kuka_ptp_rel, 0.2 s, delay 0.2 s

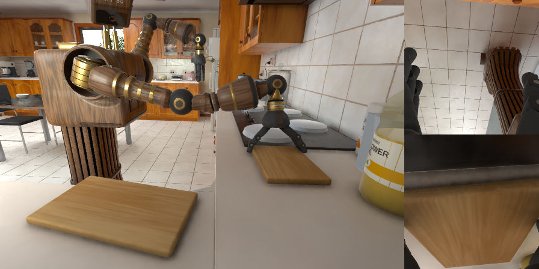R joints 69 1 37 -16 -103 -7, 764 -311 912, 5 -27 -96, 100 4 4, 126, tips 0 -93 133, 23 94 134, 0 92 135, -23 90 136. L joints -3 147 115 -37 67 -76, 434 371 1120, 0 0 -100, 0 -100 0, 126, tips 0 76 145, 23 -74 147, 0 -74 147, -23 -74 147. Torso joints 653. Camera 542 -1003 1195, -6 95 -31, 100 7 2

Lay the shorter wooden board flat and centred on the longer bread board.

R: PTP_REL {A1 0.19, A2 0.63, A3 -0.32, A4 0.22, A5 -0.47, A6 2.14}
R: GRIP(118.5)
R: SET_index({index_x 0.0, index_y -1.7, index_z 0.7})
R: SET_middle({middle_x 0.0, middle_y -1.2, middle_z 0.3})
L: PTP_REL {A1 -0.19, A2 0.35, A3 -0.10, A4 0.31, A5 -0.14, A6 -0.16}
